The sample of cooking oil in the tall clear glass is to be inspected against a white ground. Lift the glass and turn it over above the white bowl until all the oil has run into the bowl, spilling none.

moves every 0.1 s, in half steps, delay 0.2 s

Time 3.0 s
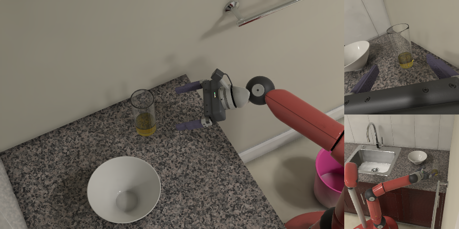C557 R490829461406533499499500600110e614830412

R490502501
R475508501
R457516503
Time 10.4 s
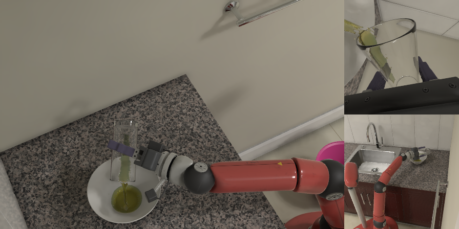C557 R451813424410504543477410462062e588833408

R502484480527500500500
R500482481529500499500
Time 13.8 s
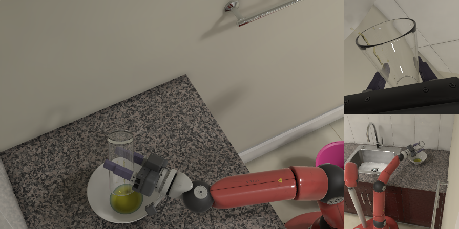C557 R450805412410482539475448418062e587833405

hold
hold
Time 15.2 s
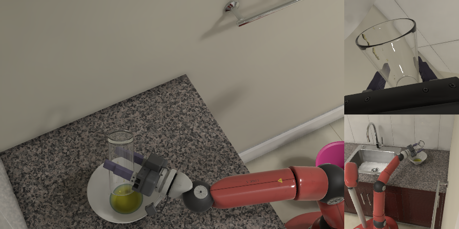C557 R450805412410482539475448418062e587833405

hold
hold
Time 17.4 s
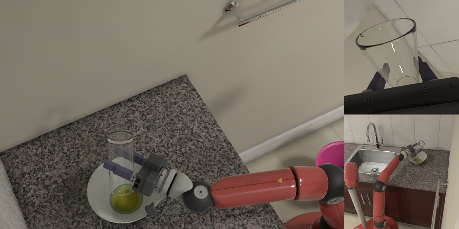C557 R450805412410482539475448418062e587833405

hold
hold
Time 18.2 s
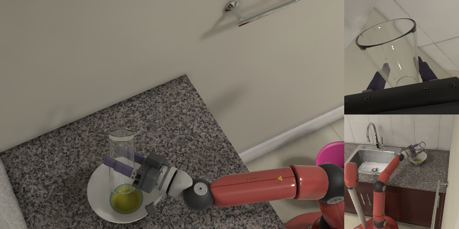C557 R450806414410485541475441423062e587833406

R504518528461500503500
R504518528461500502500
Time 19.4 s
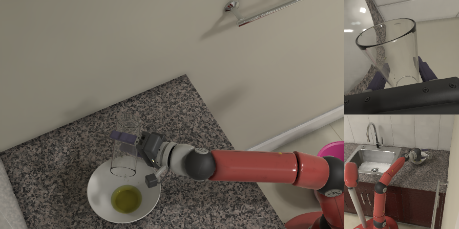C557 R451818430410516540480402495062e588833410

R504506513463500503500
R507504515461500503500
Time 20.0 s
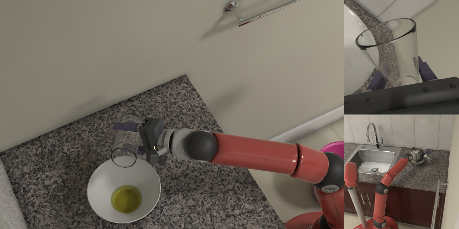C557 R452821435409530529483410540062e587833413

R512510526462504505500
R513510529463504503500
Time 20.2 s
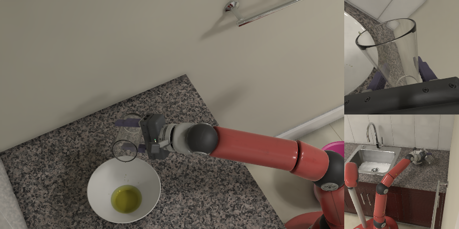C557 R453822438409533526484416553062e588833414

R511510530463504503500
R511510530462504505500
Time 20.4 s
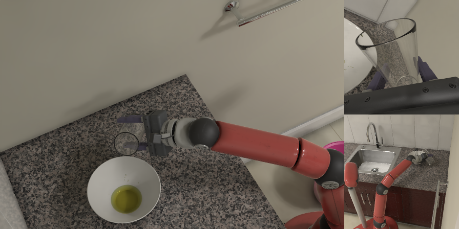C557 R454823439409534523486422562062e589833415

R512508534462504505500
R514506538462504505500
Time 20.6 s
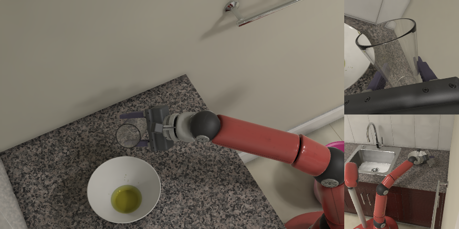C557 R455825443409537519489434574062e589833417

R514506538462502505500
R512506540464502505500
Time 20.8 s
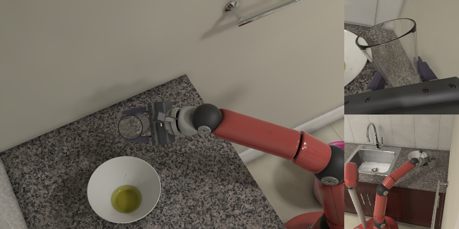C557 R456826447408537515491445583062e590832418

R512506540464504507500
R512510538462504507500
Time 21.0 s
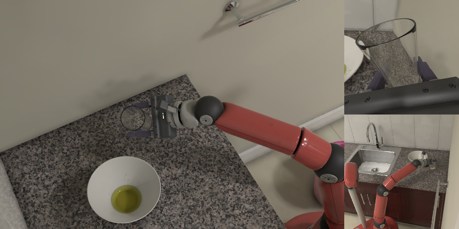C557 R457827451408537510493458590062e590832419

R512512534462504507500
R512518532464504505500
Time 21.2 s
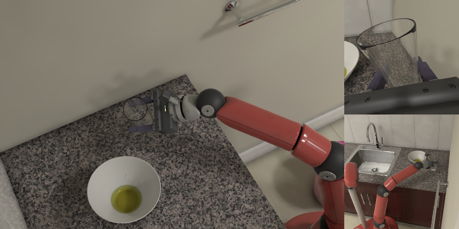C557 R458828455407536507495470595062e590833421

R510530526468502506500
R506540519475502506500
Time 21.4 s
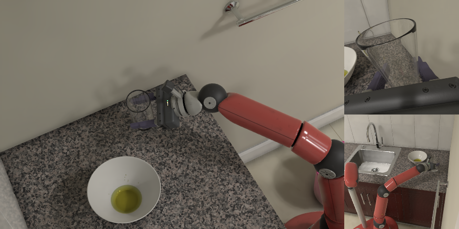C557 R459830459406535503497484599062e591833422

R505536511484502503500
R503528503
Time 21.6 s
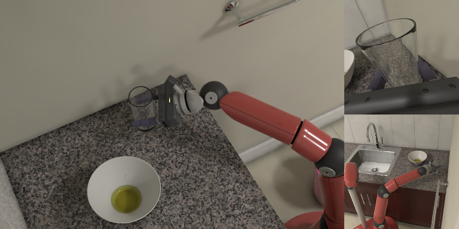C557 R460834461406533499498495600062e592833423

R502516501
R502508499
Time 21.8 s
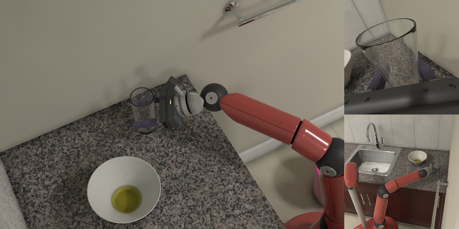C557 R460838462405532499499500600062e592832424

R502502499
hold
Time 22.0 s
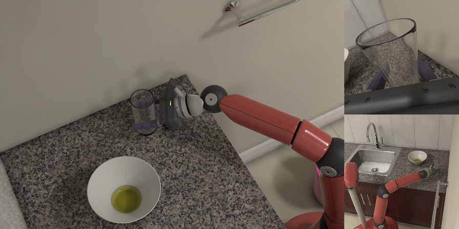C557 R460840462405532499499500600062e593832424

hold
hold
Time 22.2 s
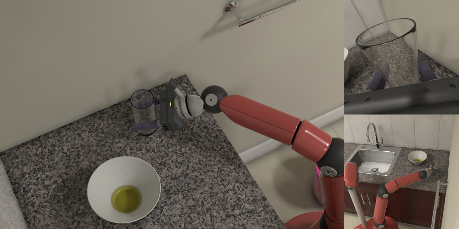C557 R460840462405532499499500600062e593832424

R502500501500500500529
hold
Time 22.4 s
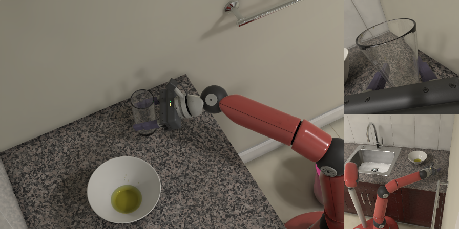C557 R460840462405532499499500600062e593832424

hold
hold
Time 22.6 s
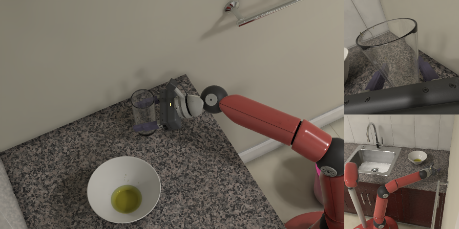C557 R460840462405532499499500600067e593832424

R504498501500500500519
R511494501
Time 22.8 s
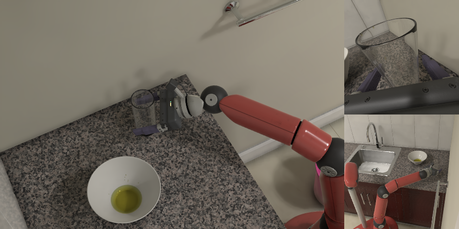C557 R460840462405532499499500600091e593832424

R523490501
R542484502
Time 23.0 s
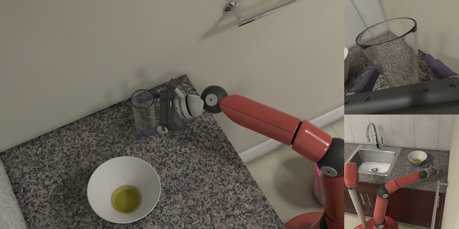C557 R460840462405533499499500600110e593832424

R561476502
R578466501
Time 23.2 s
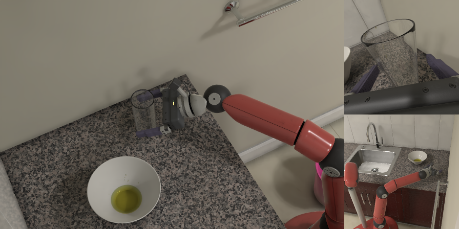C557 R462839462405533499499500600110e594832423

R587462503
R584462501
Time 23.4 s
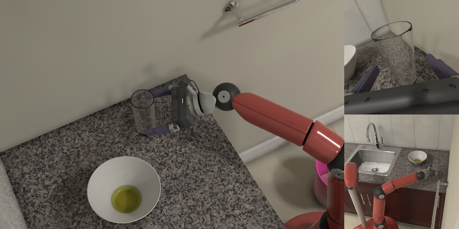C557 R470836462405532499499500600110e599831421

R574464502
R552474501
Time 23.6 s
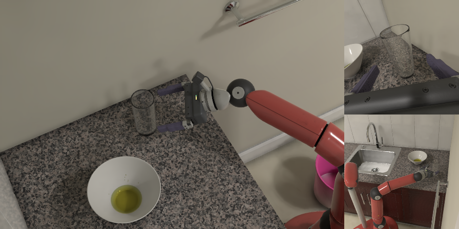C557 R480832462405532499499500600110e605830417

R534482500
R515492502
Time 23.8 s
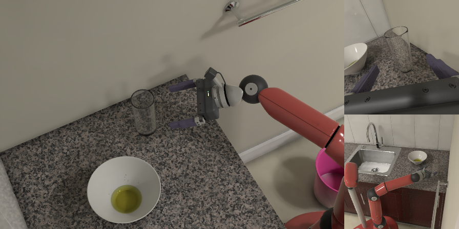C557 R487829462405532499499500600110e611830415

R507496502
hold
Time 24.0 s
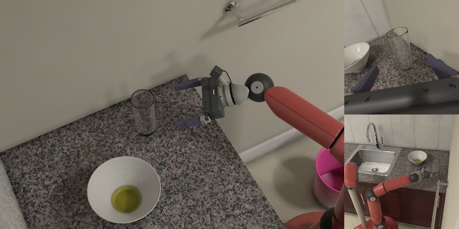C557 R489827462405532499499500600110e613830413

hold
hold
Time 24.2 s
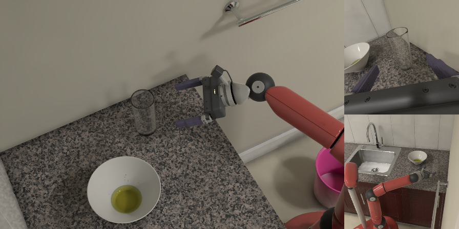C557 R490827462405533499499500600110e613830413

hold
hold
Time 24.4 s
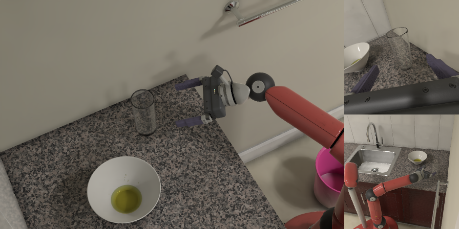C557 R490827462405533499499500600110e613830413

hold
hold
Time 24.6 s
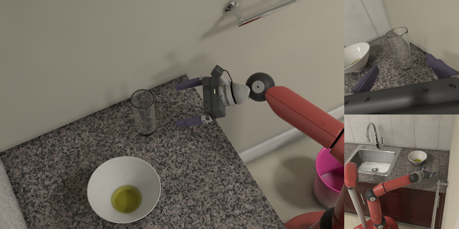C557 R490827462405533499499500600110e613830413

hold
hold
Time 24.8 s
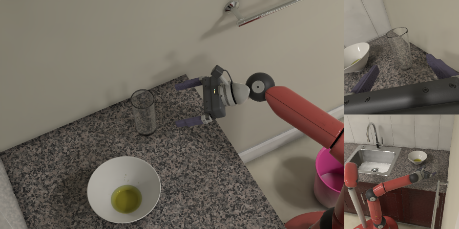C557 R490827462405533499499500600110e613830413

hold
hold
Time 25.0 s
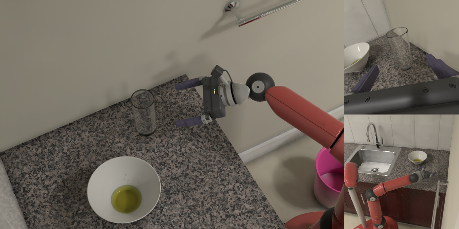C557 R490827462405533499499500600110e613830413

hold
hold
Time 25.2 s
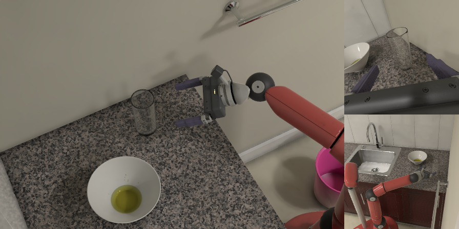C557 R490827462405533499499500600110e613830413

hold
hold
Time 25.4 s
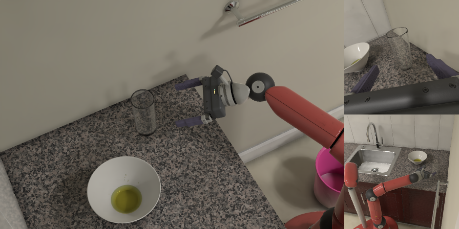C557 R490827462405533499499500600110e613830413

done
